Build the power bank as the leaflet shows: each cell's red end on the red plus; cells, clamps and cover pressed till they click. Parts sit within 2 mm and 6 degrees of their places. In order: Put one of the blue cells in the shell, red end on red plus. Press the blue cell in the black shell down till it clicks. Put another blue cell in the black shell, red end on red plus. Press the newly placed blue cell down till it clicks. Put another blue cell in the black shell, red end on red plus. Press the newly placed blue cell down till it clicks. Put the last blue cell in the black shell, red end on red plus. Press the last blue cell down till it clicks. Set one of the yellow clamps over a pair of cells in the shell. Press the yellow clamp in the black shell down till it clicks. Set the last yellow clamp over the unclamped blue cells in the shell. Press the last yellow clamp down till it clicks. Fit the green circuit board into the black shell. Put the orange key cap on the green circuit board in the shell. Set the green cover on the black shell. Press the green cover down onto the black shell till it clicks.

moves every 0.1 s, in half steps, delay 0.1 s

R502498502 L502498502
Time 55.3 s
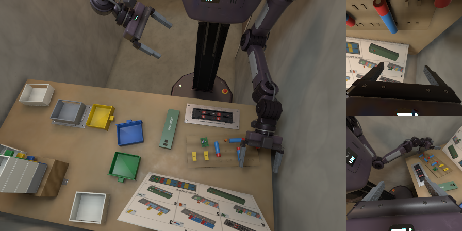C567 R487621370579559485468518407110e413603451 L568677271484546412599502483110e582662409

R502494502 L502494502
R502484502e500482498 L502484502e500484498
R502470502e500466498 L502468502e500468498
R504456502e498456498 L502456502e500458496
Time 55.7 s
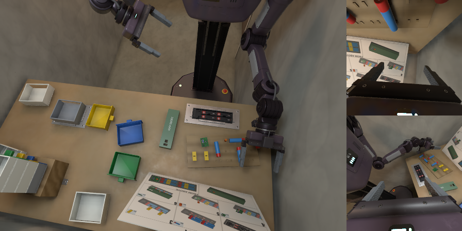C567 R487617370580559485468518407110e413600451 L568673271484546412599502483110e582659409

R504446504e498454496 L502448502e498458496
R502448504e498454496 L502448502e498458496
R502456502e498456498 L502456502e500460496
R502460502e498458498 L502462502e500460496
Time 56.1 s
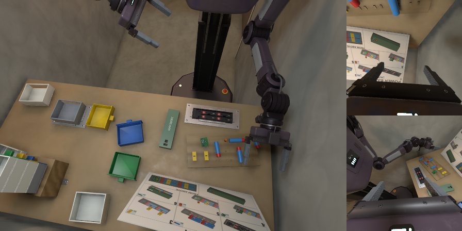C567 R487606370579559485468518407110e412590451 L568662271484546412599502483110e582650409

R502462502e500458498 L502462500e500460498
R502460502e500458498 L502460502e500460498
R504460502e500458498 L502460502e500460498
R504458504e500456498 L502458502e500460498
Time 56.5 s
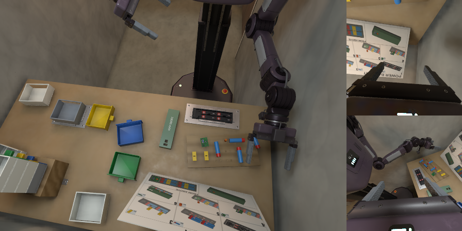C567 R487598370579559485468519407110e412582451 L568654271484546412599502483110e582641409

R502460504e500456500 L502460502e500460498
R502470502e500458502 L502470502e502460498
R502484502e500472500 L502486502e502472500
hold
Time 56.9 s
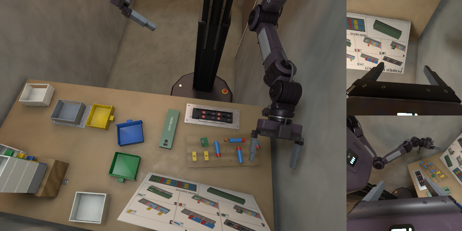C567 R487592370580559485468519407110e413574451 L568647271484546412599502483110e582633409

L504498502
hold
hold
hold
R504498502 B501497501
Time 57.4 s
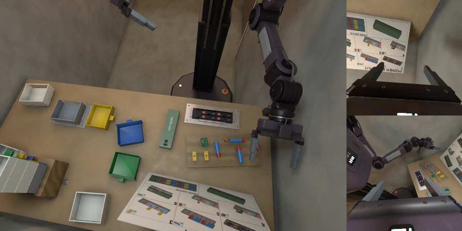C567 R487592370579559485468519407110e413574452 L568647271484546412599502483110e582633409

B503490504
B505481508
B508472512
B511464515
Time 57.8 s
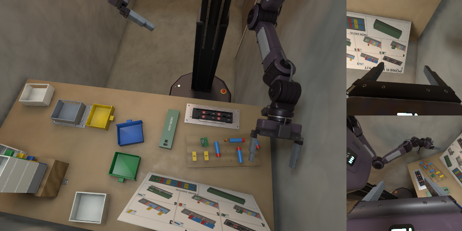C567 R484591369579559486470518406110e404574448 L566648271485546412599503485110e575633409

B513457518
B515451521
B516447523
B517445523
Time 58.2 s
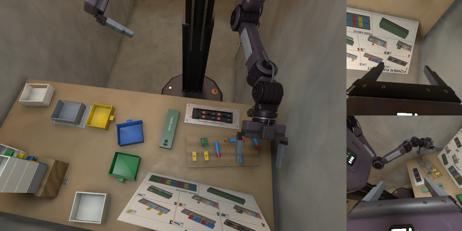C567 R467592363580559491475519405110e382574436 L554647270491546411600502491110e555633408

B517444524
B517444524
B516446524
B515449522
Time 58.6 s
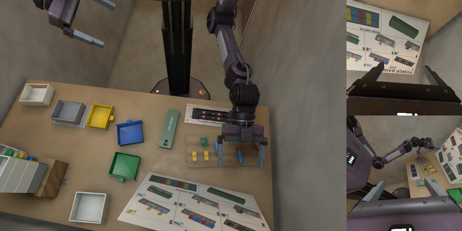C567 R446592354581559497483519403110e357574422 L540647268497546411600502498110e532633406

B514453520
B512459517
B510466514
B508474511
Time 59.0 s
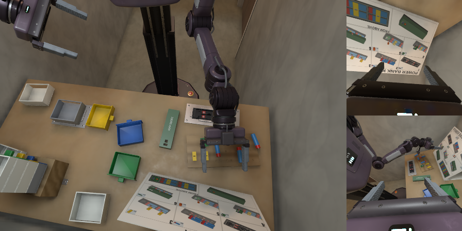C567 R430592346581559501488519402110e339574409 L530647266503546411600502504110e514633404

B505483508
B502492504
hold
hold
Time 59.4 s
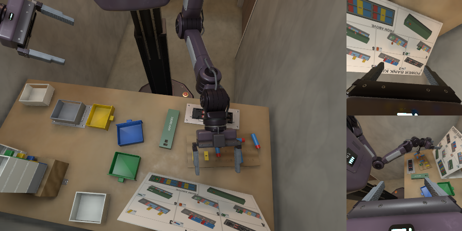C567 R426592344581559503490519402110e335574406 L527647265504546411600502506110e510633403

hold
hold
hold
hold
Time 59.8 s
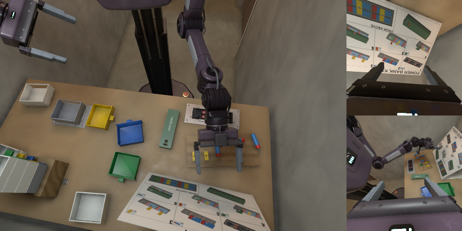C567 R426592344581559503490518402110e335574406 L527647265504546411600502506110e510633403

hold
hold
hold
L503502507518510476500e505500483
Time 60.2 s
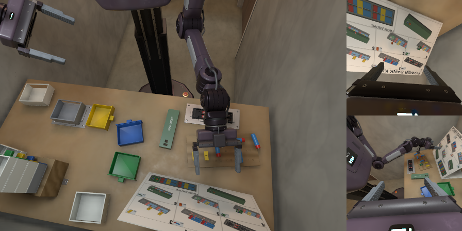C567 R426592344581559503490519402110e335574406 L527647265504546411600502506110e510633403

L502506510538520451468e521500467
L503512519545526444500e534500463
L508524528545528446500e562500467
L511534536546532450500e590498469
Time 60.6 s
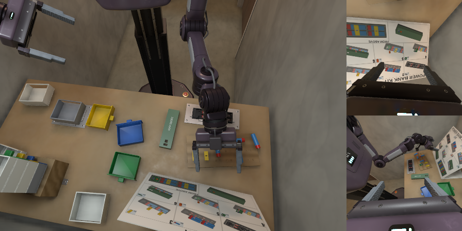C567 R426592344581559503490519402110e335574406 L527650268510565425594470487096e518633396

L514542543547534455500e600492469
L517548545549536457500
L517552547551538459500
L515556549552540463500
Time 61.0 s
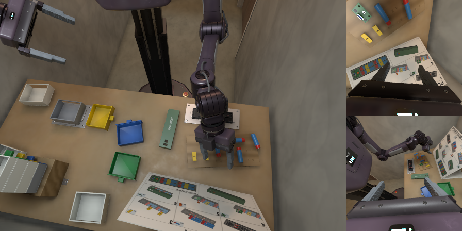C567 R426592344581559503490518402110e335574406 L530659277520583448571452449078e537630391

L514558551553542470500
L514560551553544474500
L515560547554544476500
L516560543556544480500
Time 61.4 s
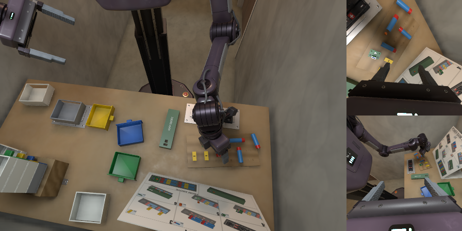C567 R426592344581559503490519402110e335574406 L533673287528593476538466414078e541628386

L515558537553542484500
L512554526540532490500
L510546516523518495500
L507526509510508500500
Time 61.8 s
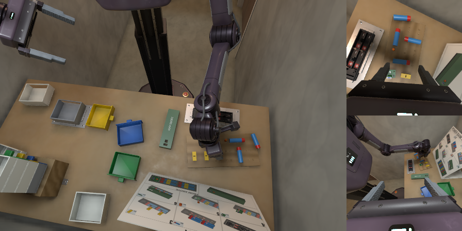C567 R426592344581559503490519402110e335574406 L536685293536593500510497401078e539627381

hold
hold
hold
L502520500
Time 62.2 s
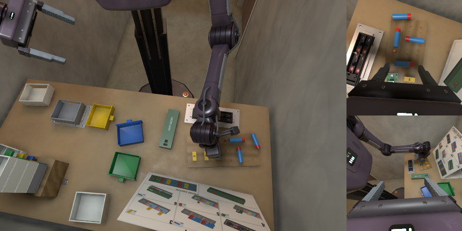C567 R426592344581559503490518402110e335574406 L536688294536593502507499400078e539627381

L504540501500498500500
L506542503
L506532503498500500482
L506518503498500500500
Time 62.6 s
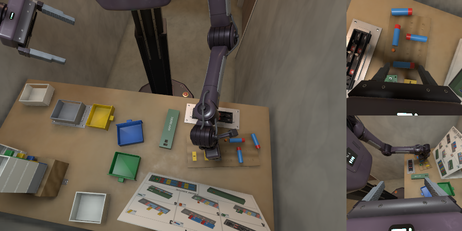C567 R426592344581559503490519402110e335574406 L537695294536593503508500400078e538627380

hold
hold
hold
hold
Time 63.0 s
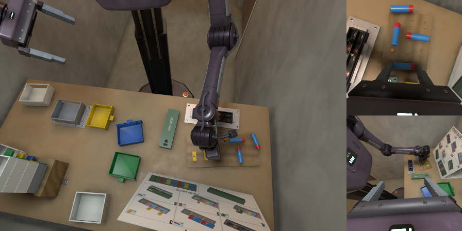C567 R426592344581559503490519402110e335574406 L537697294536593502508499400064e538627380

L502496502
L502484502500500500495
L502470502500502500500
L503452509501512504500
L507442521505528509500
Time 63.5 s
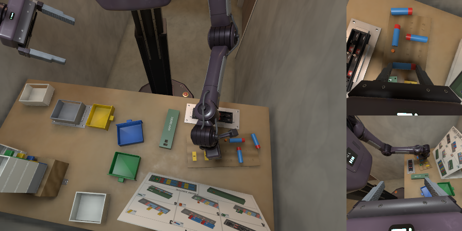C567 R426592344581559503490519402110e335574406 L537692294536593501506499400064e539627382

L513452536508552511500
L517470549508570513500
L519482560506578513500
L519490564504580511500
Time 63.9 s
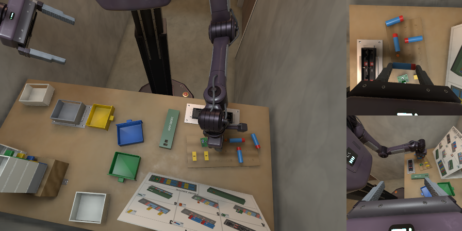C567 R426592344581559503490519402110e335574406 L540683303526596493464502407064e538631399

L521496564501580508500
L521500564499580506500
L521504564495580503500e455500558
L519510562494580501500e462496547
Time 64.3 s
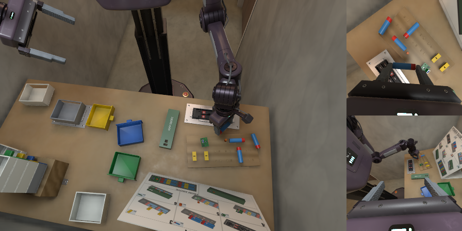C567 R426592344581559503490519402110e335574406 L544682316512597481417499445064e528632416

L518514555490580498500e478494541
L517520549488576498500e510492542
L512530538488562496500e540486543
L509536524490544497500e547482538
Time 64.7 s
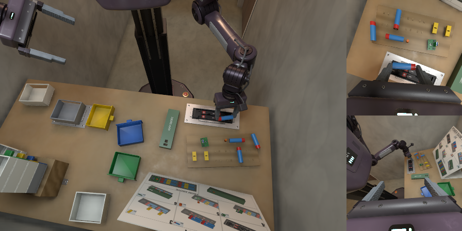C567 R426592344581559503490519402110e335574406 L548686328499595470400499500064e530630427

L504522511494522499500e529488521
L501506504
L500500502500500500500
hold
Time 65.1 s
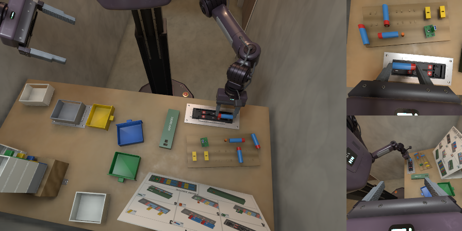C567 R426592344581559503490519402110e335574406 L548690330495594467401500515064e534629429

hold
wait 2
L502498502
hold
hold
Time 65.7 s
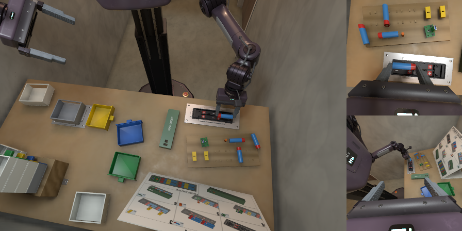C567 R426592344581559503490519402110e335574406 L548690330495594467401500515064e534629429

hold
L500506502
L502514500500502502500
L502516500
L502516502
L502516502
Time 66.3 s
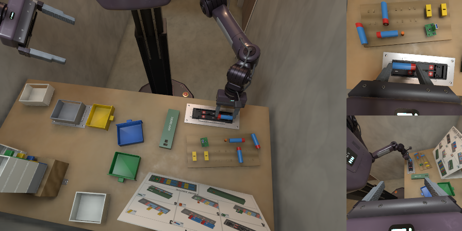C567 R426592344581559503490519402110e335574406 L548693330494594467401499516064e535628429

L502514502500500500510
L500508502500498500506
hold
L502504502500500500500
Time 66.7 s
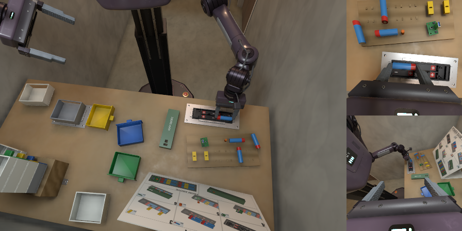C567 R426592344581559503490518402110e335574406 L548695330494594467401499515064e535628430

hold
hold
L500496502
L499486504
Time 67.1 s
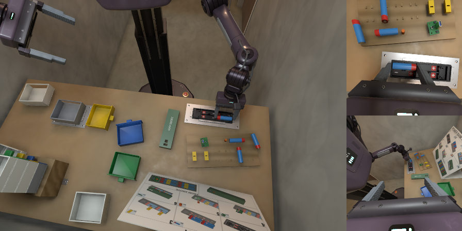C567 R426592344581559503490519402110e335574406 L549696330494594467401499515070e535628430

L501478506
L501484504
hold
hold
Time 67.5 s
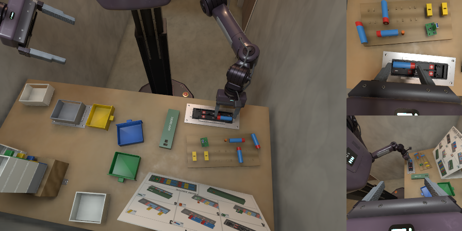C567 R426592344581559503490518402110e335574406 L548693330494594467401499515070e534628430

hold
L502498502500500500464
hold
hold
hold
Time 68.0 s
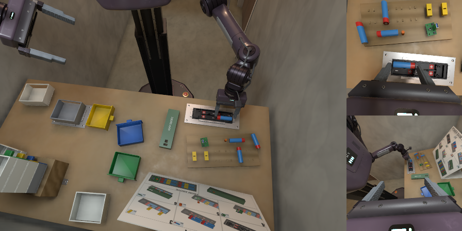C567 R426592344581559503490519402110e335574406 L548692330494594467401499515068e534628430

hold
hold
hold
hold
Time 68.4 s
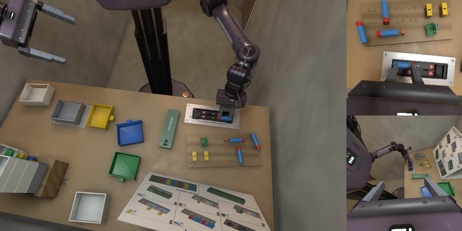C567 R426592344581559503490519402110e335574406 L548693330494594467401499515034e534628430

L500504502
L500514502
L502520502
L502520502
L502518502
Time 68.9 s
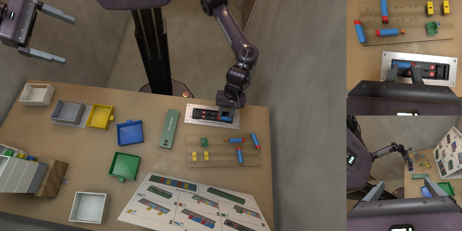C567 R426592344581559503490518402110e335574406 L548695330494594467401499515034e535628430

L502512502
hold
hold
L500488502
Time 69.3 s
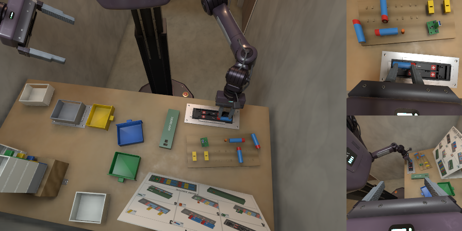C567 R426592344581559503490518402110e335573406 L548696330495594467401500515034e536628430

L500466500502502500540
L503448490503512492540
L505444483507526483540
L508456463510540473540
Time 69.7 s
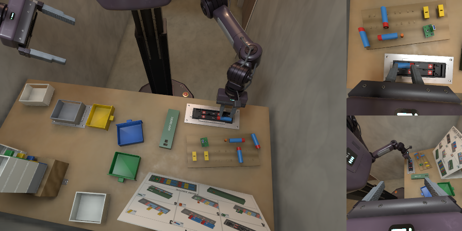C567 R426592344581559503490519402110e335574406 L549686328497595470403505525043e536629426

L510470445515552468535
L516480434519558467500e523508388
L519486428521558467500e503504389
L517492426523558469500e500496397
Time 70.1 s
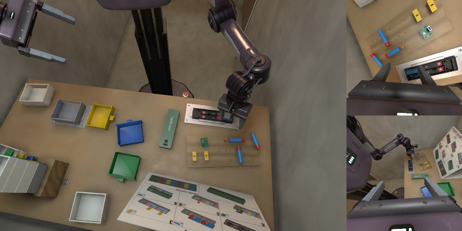C567 R426592343581559503490519402110e335574406 L552682314511598481426521563078e541631404

L515494425525558471500e515486401
L515498427527558472500e529474403
L517504430528558474500e537460403
L516512436530558476500
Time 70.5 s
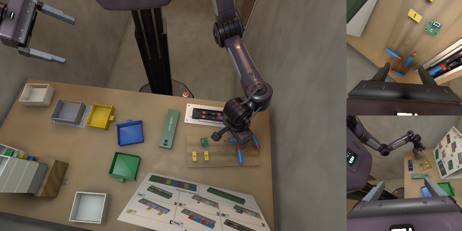C567 R426592344581559503490518402110e335574406 L555682297526596493466516593078e546625382

L516520446532554479500
L517530466522538485500
L514534486513522492500
L508524499
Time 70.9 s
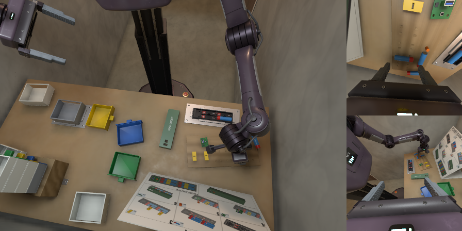C567 R426592343581559503490519402110e335574406 L558688288537593501496500600078e551615367

hold
hold
hold
hold
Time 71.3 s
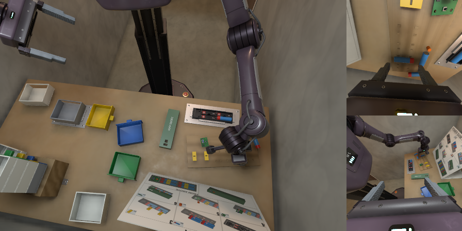C567 R426592344581559503490518402110e335574406 L559689288537593501497500600078e551615367

hold
L502516500
L504532501500502500500
L506534503
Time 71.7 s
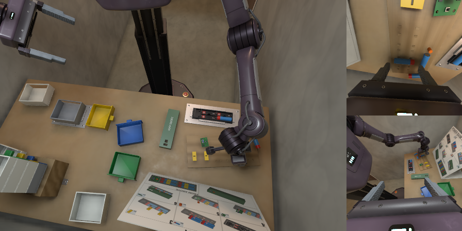C567 R426592344581559503490519402110e335574406 L559693288537593501498500600078e552614366

L506526503500500500482
L504514503
hold
hold
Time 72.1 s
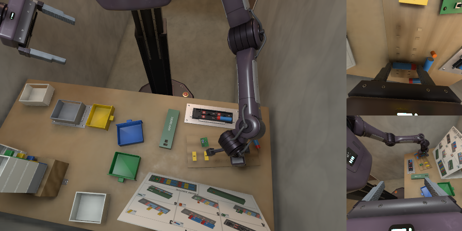C567 R426592344581559503490519402110e335574406 L560697288537593501497499600064e552614365

hold
hold
L502496502498500500495
L502484502
L499470504
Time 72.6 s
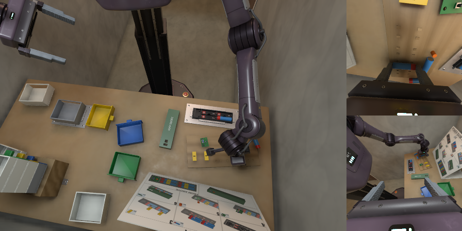C567 R426592344581559503490519402110e335574406 L560696288537593501498500600064e552614366

L492452511495492503500
L484442522489482508500
L471452542480466513500
L462466563471450520500
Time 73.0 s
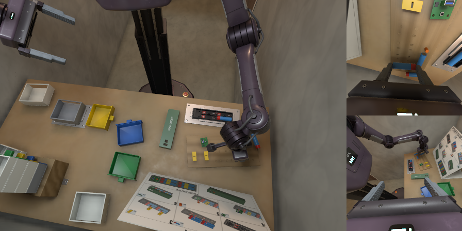C567 R426592344581559503490519402110e335574406 L556685292532595497483509598064e550620375

L456480576468442523500
L453490580470440524500
L451496582474440526500
L451500582475440529500
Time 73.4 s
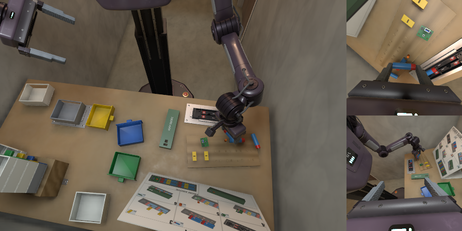C567 R426592344581559503490518402110e335574406 L546682309518597485440523577064e539631399

L451504582479442531500
L452508578481442533500
L455516572480442535500
L460522563483444534500
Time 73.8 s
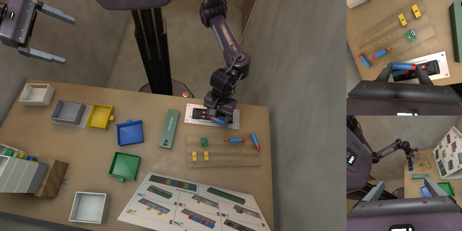C567 R426592344581559503490519402110e335574406 L535684326503597475409513539064e533630424

L473530544488456528500
L486534528493472519500
L494524513497486510500
hold
